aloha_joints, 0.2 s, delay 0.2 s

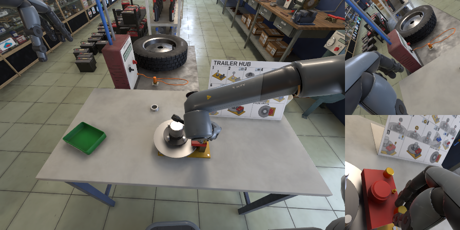R joints 94 57 -103 120 -117 86 -45, 440 -144 968, -1 1 -100, 67 -74 -2, 10, tips 17 33 123, 25 58 124, 6 60 124, -14 43 57. L joints 50 81 -10 120 81 -98 45, 529 298 1316, 0 0 -100, -100 0 0, 96, tips 17 13 122, 29 -106 123, 6 -107 125, -18 -107 121. Torso joints 728. Head -2 49. Camera 128 -1 1480, 66 -3 -75, -4 -100 0
[0.874, 1.418, -0.170, 2.086, 1.409, -1.703, 0.777, 1.00, 0.017, 0.013, 0.122, 0.029, -0.106, 0.123, 0.006, -0.107, 0.125, -0.018, -0.107, 0.121, 1.639, 0.990, -1.806, 2.095, -2.050, 1.507, -0.782, 0.10, 0.017, 0.033, 0.123, 0.025, 0.058, 0.124, 0.006, 0.060, 0.124, -0.014, 0.043, 0.057, 0.728, -0.037, 0.851]

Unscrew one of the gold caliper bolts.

[0.884, 1.414, -0.178, 2.084, 1.406, -1.705, 0.779, 1.00, 0.017, 0.013, 0.122, 0.029, -0.106, 0.123, 0.006, -0.107, 0.125, -0.018, -0.107, 0.121, 1.712, 1.298, -1.960, 2.298, -2.357, 0.948, -1.458, 0.00, 0.018, 0.056, 0.113, 0.024, 0.047, 0.120, 0.006, 0.048, 0.119, -0.013, 0.043, 0.057, 0.728, -0.037, 0.850]
